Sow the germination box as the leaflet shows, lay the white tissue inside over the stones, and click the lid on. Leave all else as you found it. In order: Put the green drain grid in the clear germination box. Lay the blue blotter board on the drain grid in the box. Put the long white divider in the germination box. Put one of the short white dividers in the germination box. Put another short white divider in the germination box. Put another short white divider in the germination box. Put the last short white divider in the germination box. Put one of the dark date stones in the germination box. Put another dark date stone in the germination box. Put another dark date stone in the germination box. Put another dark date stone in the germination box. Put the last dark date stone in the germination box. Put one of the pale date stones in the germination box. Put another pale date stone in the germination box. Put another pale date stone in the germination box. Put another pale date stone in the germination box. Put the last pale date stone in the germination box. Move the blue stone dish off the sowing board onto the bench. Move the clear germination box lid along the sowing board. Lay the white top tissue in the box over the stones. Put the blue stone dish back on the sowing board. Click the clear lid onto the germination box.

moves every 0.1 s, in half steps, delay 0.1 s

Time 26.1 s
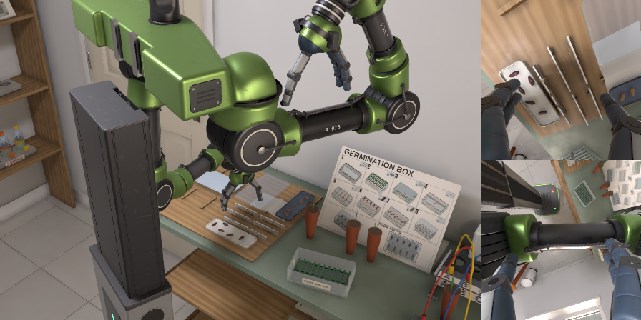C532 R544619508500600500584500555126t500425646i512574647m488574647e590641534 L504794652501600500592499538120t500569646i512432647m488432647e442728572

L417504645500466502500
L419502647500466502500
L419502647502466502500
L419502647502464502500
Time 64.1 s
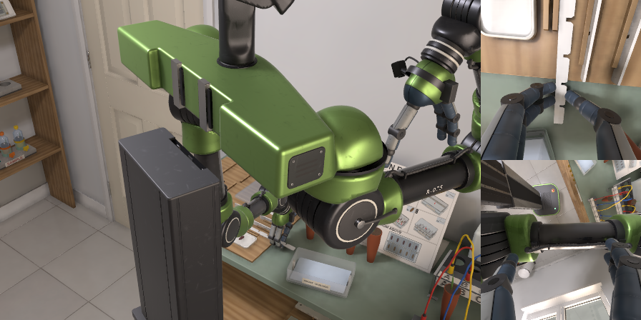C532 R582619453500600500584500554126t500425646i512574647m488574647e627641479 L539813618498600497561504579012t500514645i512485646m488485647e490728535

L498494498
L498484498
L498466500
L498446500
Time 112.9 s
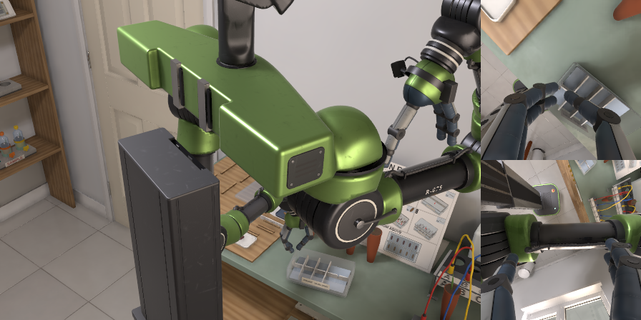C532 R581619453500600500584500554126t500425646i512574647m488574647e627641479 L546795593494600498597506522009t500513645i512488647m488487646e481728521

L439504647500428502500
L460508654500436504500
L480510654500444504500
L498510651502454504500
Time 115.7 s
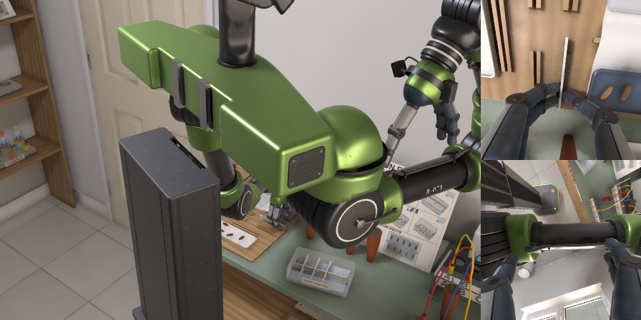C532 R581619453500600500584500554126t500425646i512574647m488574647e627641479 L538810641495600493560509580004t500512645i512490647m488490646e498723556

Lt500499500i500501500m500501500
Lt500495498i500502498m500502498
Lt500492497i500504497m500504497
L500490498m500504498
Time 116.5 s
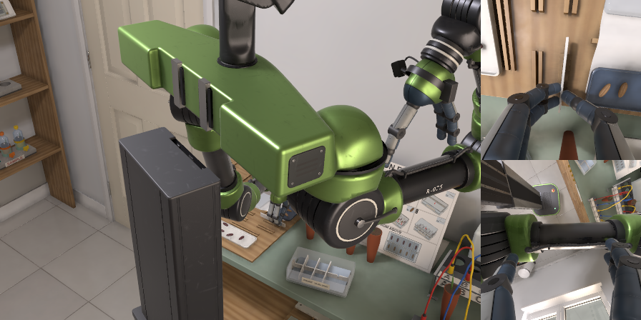C532 R582619453500600500584500554126t500425646i512574647m488574647e627641479 L538807640495600493560509579000t500509644i512492646m488492646e497724554

L478432399498522498500
L476450365498530498500i500503499
L480462347496538500500
L496470340496546500500
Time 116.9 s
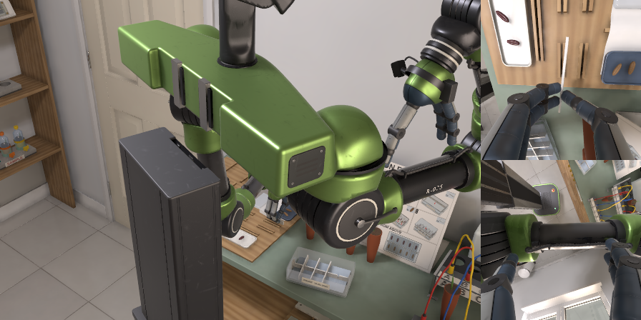C532 R581619453500600500584500554126t500425646i512574647m488574647e627641479 L535796627495600494568508573000t500509644i512492646m488492646e491727540

L514476338496554500500
L532482341494562498500
L548488344494568498500
L565494349492572499500
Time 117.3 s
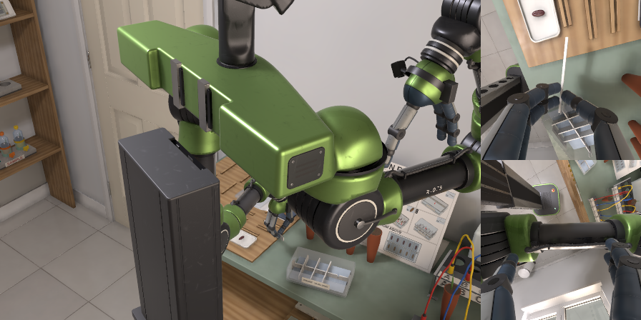C532 R581619453500600500584500554126t500425646i512574647m488574647e627641479 L538791598492600494588510546000t500509644i512492646m488492646e480728519

L577498356492574499500
L594502370490576499500
L612506389490580497500
L628508418490576497500
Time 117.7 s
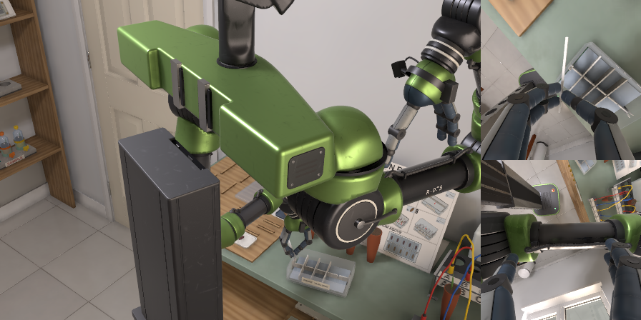C532 R581619453500600500584500554126t500425646i512574647m488574647e627641479 L551791575489599494599511506000t500509644i512492646m488492646e477728519

L637510451490570497500
L627510480492556499500
L602508498494540498500
L567506505496524498500
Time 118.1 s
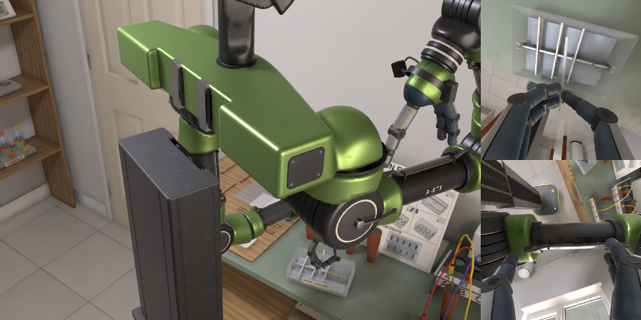C532 R582619453500600500584500554126t500425646i512574647m488574647e627641479 L572793568488599494594510468000t500509644i512492646m488492646e491728531

L534502503
hold
L502498500500502498500
hold
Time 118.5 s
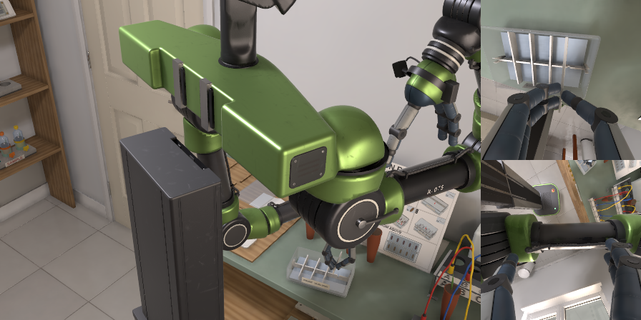C532 R582619453500600500584500554126t500425646i512574647m488574647e627641479 L578793568488599494592509461000t500509644i512492646m488492646e495728533

hold
L502508500495500492500
L506518498493498487500
L504526498495498486500
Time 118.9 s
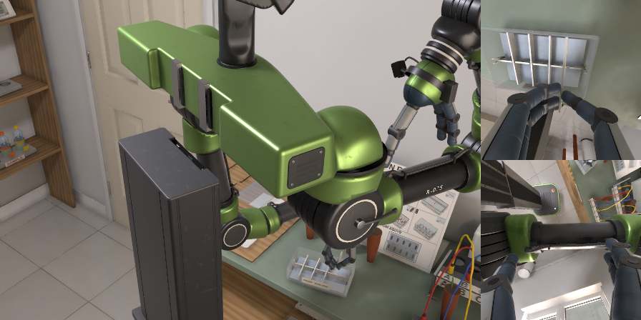C532 R582619453500600500584500554126t500425646i512574647m488574647e627641479 L579794568490599493592506460000t500509644i512492646m488492646e495728533

L502528498
L500524500500500496500
L500520504
L500520502506500498500
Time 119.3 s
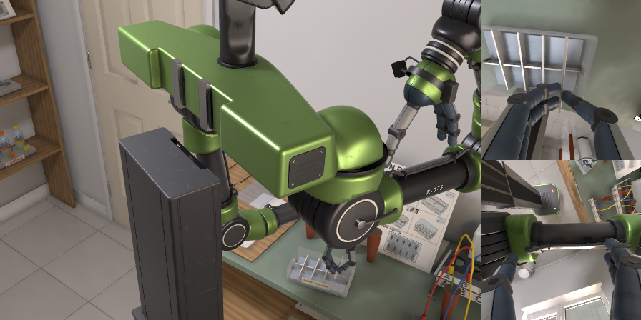C532 R581619453500600500584500554126t500425646i512574647m488574647e627641479 L579799568495599491592501461000t500509644i512492646m488492646e495728533

L500522500512500495500
L498526496515500493500
L496526494515500493500
L496528494512500495500
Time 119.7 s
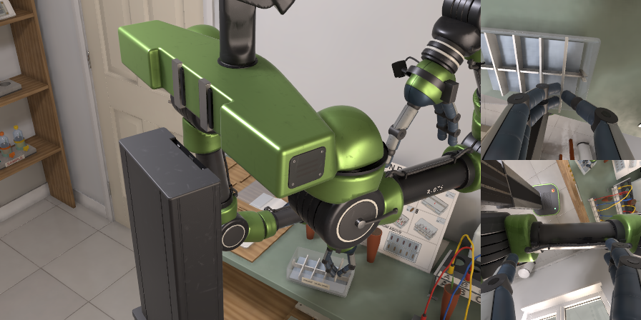C532 R582619453500600500584500554126t500425646i512574647m488574647e627641479 L580802569496600496592502461000t500509644i512492646m488492646e494728532

L496528494
L498528498
L498524498
L498518500
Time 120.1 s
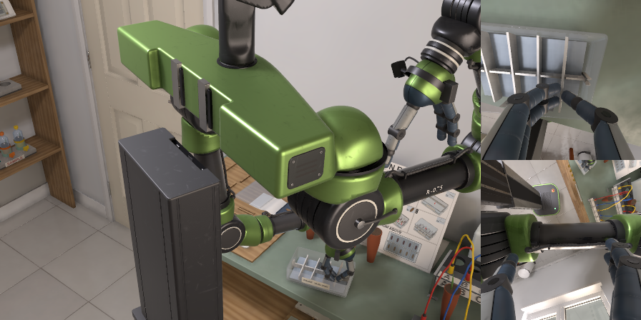C532 R581619453500600500584500554126t500425646i512574647m488574647e627641479 L579807568498600501592502461000t500509644i512492646m488492646e492728531

hold
hold
hold
L498498498t500497499i500502499m500503499
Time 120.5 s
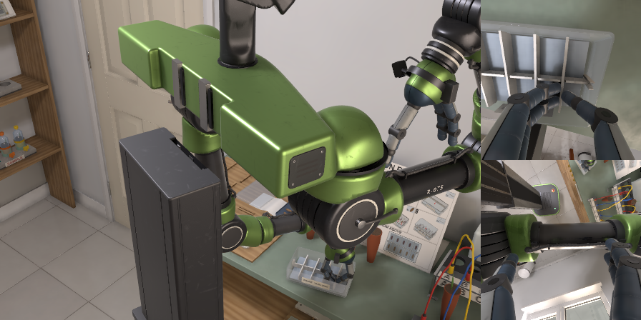C532 R582619453500600500584500554126t500425646i512574647m488574647e627641479 L579809568498600501592502461000t500509644i512492646m488492646e493728532

Lt500499500i500501500m500501500
Lt500501500i500499500m500499500
Lt500502500i500498500m500498500
hold
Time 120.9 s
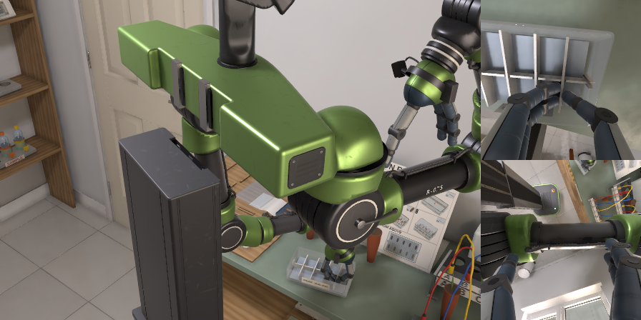C532 R582619453500600500584500554126t500425646i512574647m488574647e627641479 L579809568499600501592502461001t500510644i512492646m488492646e493728531

hold
Lt500501500i500499500
L498488500
L496474500t500501500
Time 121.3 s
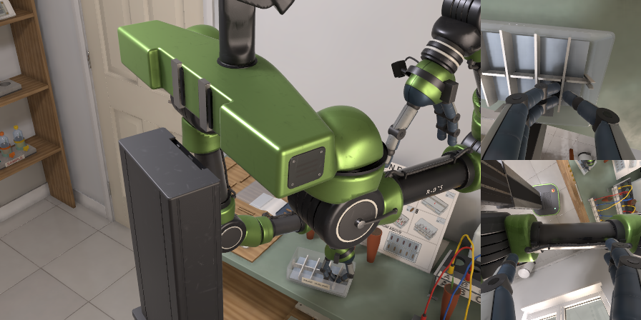C532 R582619453500600500584500554126t500425646i512574647m488574647e627641479 L579809568499600501592502461003t500511644i512490646m488490646e493728531

L496454500i500499500m500498500
L496442500i500498500
L498440500t500501501m500498500
L498450500t500502501
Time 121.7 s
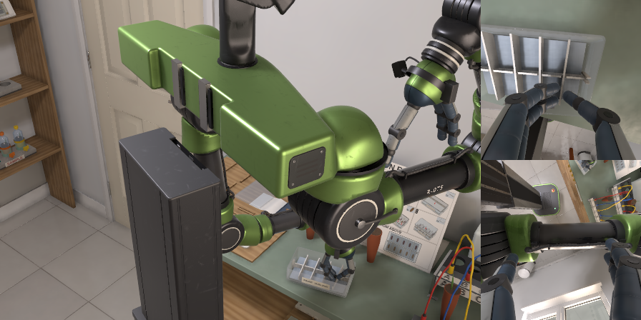C532 R582619453500600500584500554126t500425646i512574647m488574647e627641479 L579802568499600501592501461005t500512644i512489646m488489646e491728530

L498468498
L498482498m500499500
hold
hold
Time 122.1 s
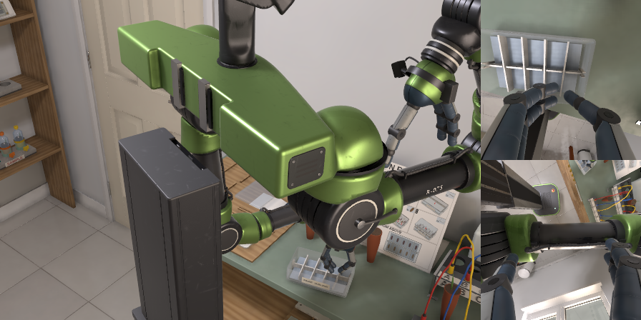C532 R582619453500600500584500554126t500425646i512574647m488574647e627641479 L579797568499600501592502461008t500513645i512488646m488488646e490728530

hold
Li500499501
Lt500509503i500491503m500491503
Lt500529506i500471506m500471506
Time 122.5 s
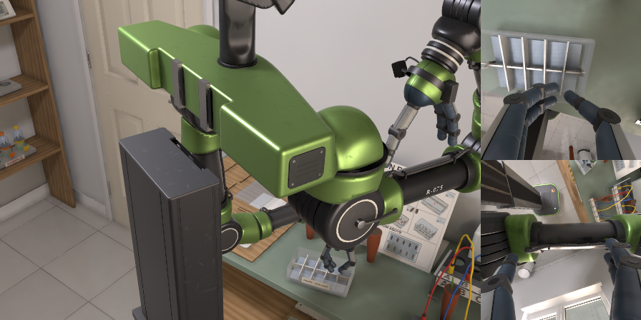C532 R582619453500600500584500554126t500425646i512574647m488574647e627641479 L579797568498600501592502461008t500513645i512488646m488488646e490728530

Lt500548504i500456504m500453504
Lt500550498i500453498m500452498
L498500500t500537494i500461494m500462494
hold
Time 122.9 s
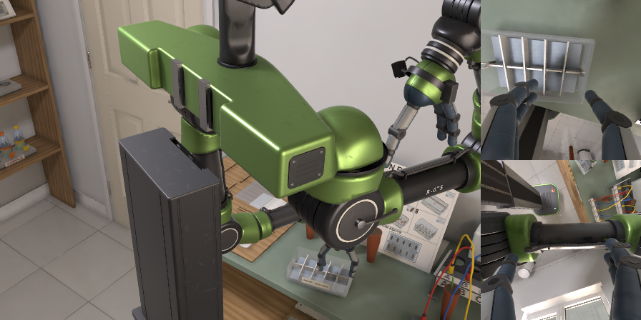C532 R582619453500600500584500554126t500425646i512574647m488574647e627641479 L579797568498600501592502461090t500555651i512449652m488447652e490728530

Li500488497
Lt500503499
L498498500t500496500i500504500m500504500
L490498505t500488500i500512500m500512500
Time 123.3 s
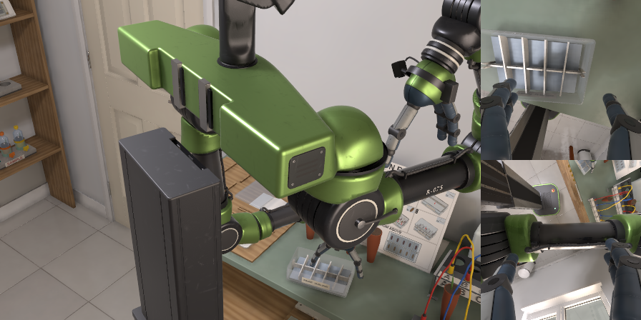C532 R582619453500600500584500554126t500425646i512574647m488574647e627641479 L579797568498600501592502461126t500574645i512426647m488426647e490728530

L479496512500502500500t500488500i500512500m500512500
L464496523t500489500i500511500m500511500
L450496532500504500500t500489500i500511500m500511500
L437496543500504500500t500489500i500511500m500511500
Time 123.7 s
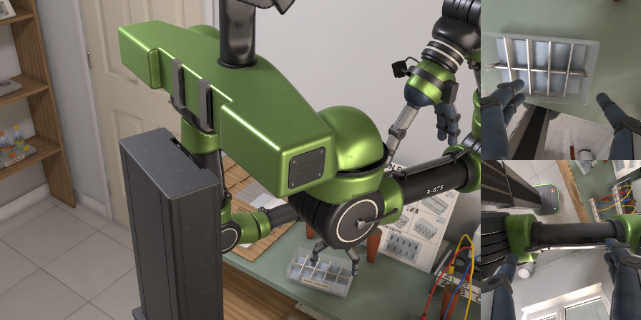C532 R582619453500600500584500554126t500425646i512574647m488574647e627641479 L577796570499600501592502460106t500562646i512439647m488439647e489728529

L424494550500506500500t500489500i500511500m500511500
L418492554500506500500t500489499i500511499m500511499
L414492557500506500500t500489494i500511494m500511494
L412494559500506500500t500488490i500512490m500512490
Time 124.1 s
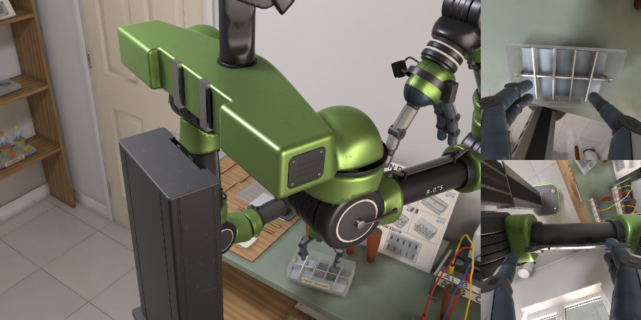C532 R582619453500600500584500554126t500425646i512574647m488574647e627641479 L564795579499600500590501457077t500547645i512454646m488454646e485728527

L412494559500506500500t500487485i500513485m500513485
L414494559500506500500t500488489i500511489m500511489
L414494559t500489493i500510493m500510493
L412496559500506502500t500490498i500510498m500510498
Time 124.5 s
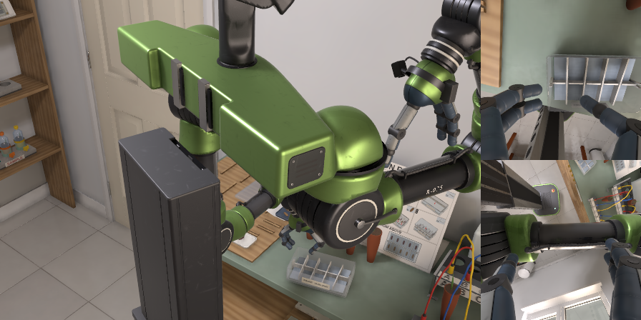C532 R582619453500600500584500554126t500425646i512574647m488574647e627641479 L551795588500600500589500455048t500533632i512468633m488468633e485728526

L412498559500506502500t500489499i500512499m500512499
L412502559500506502500t500488500i500512500m500512500
L414504559500506502500t500497498i500502499m500502499
L412506559500506502500t500497500i500503500m500503500
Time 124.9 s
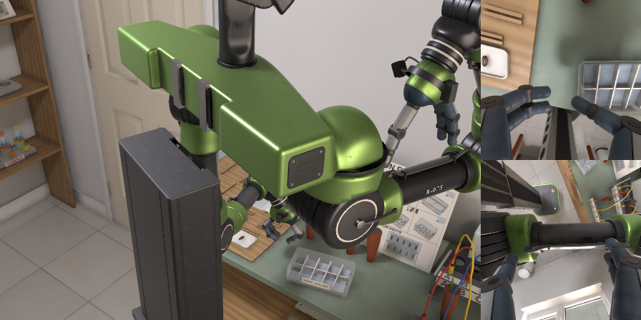C532 R582619453500600500584500554126t500425646i512574647m488574647e627641479 L537794598500600500588500452023t500521630i512480631m488481631e486728528

L412506559500506500500t500499499
L412510559500506500500t500495499i500504499m500504499
L414510557500506500500t500499500i500501500m500501500
L414512557500506502500t500498499i500502499m500502499
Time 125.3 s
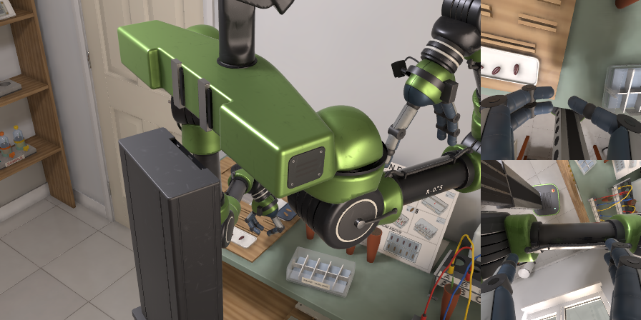C532 R582619453500600500584500554126t500425646i512574647m488574647e627641479 L523796608500600500586500449017t500517629i512483631m488483631e487728534

L414514557500506502500t500499501i500502501m500502501
L414516557t500499500i500501500m500501500
L414518557500506502500t500497499i500502499m500502499
L414518559502506500500t500500501i500501500m500501500
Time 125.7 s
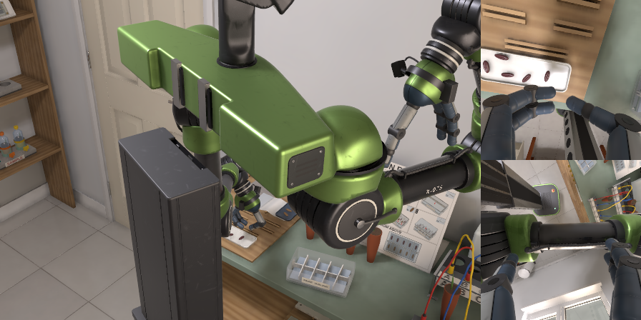C532 R581619453500600500584500554126t500425646i512574647m488574647e627641479 L509798617500600499584500446013t500516629i512485631m488485631e487727542

L414518557502506500500
L416518557500506500500t500501501m500500501
L420516554
L427514548500504502500
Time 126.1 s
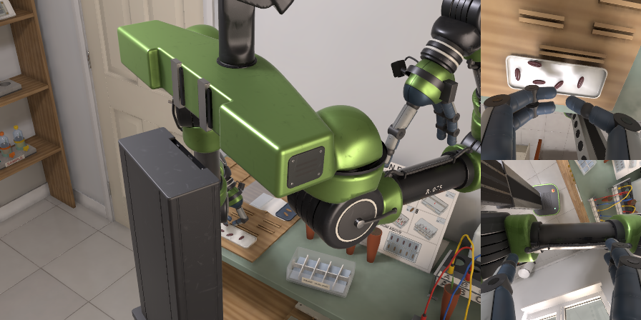C532 R581619453500600500584500554126t500425646i512574647m488574647e627641479 L495802627501600500582499443012t500515630i512486630m488486631e484725553

L437512541502504502500
L452510530
L466506523
L481502512500502500500
